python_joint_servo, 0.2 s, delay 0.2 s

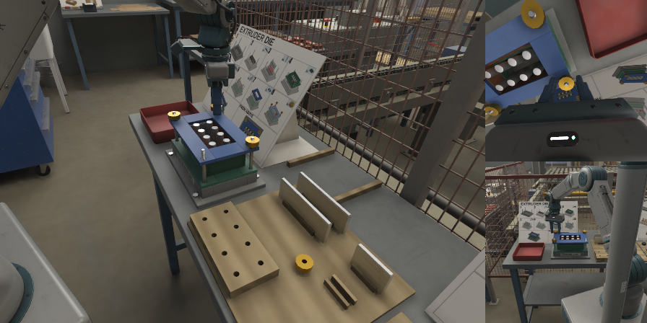R joints -1 37 11 82 -7 62 53, 635 88 115, 0 1 -100, 64 77 0, 39. Torso joints 505. Base. Camera 143 -404 427, 64 51 -57, 64 -76 3
arm.servo_j([-0.024, 0.643, 0.194, 1.428, -0.124, 1.084, 0.928])
arm.gripper.move(0.039)
torso.move(0.505)
base.move(0.000, 0.000, 0.000)

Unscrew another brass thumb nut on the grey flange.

arm.servo_j([-0.182, 0.640, -0.049, 1.421, 0.038, 1.089, 1.812])
arm.gripper.move(0.038)
